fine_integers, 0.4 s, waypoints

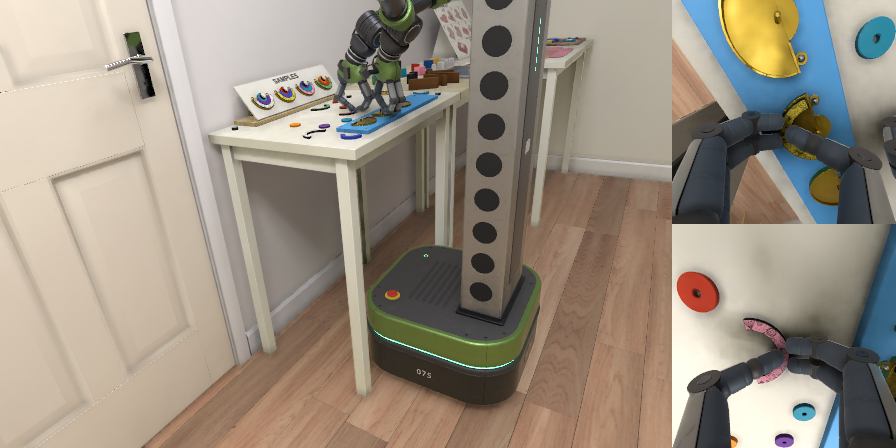R 313 22 803, 0 0 -100, -99 -12 0, 2, tips 0 -9 129, 12 10 131, -12 10 131. L 174 77 818, 2 1 -100, 87 -49 1, 1, tips 0 10 129, 12 -9 131, -12 -8 131. Base. Camera -400 1168 1087, 53 -73 -44, -83 -55 -9
31273,2182,80328,23528,-20788,79,161,0,-887,12892,1152,982,13117,-1151,985,13106,17421,7737,81782,27122,15818,340,131,0,990,12915,1152,-854,13123,-1151,-849,13115,0,0,0

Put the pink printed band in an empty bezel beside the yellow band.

31047,2041,82649,23526,-20784,81,0,0,113,12292,1151,182,12617,-1151,85,12606,17399,7737,82260,27131,15820,339,595,0,1293,12922,1151,-1160,13135,-1151,-1154,13125,-13,-4,0
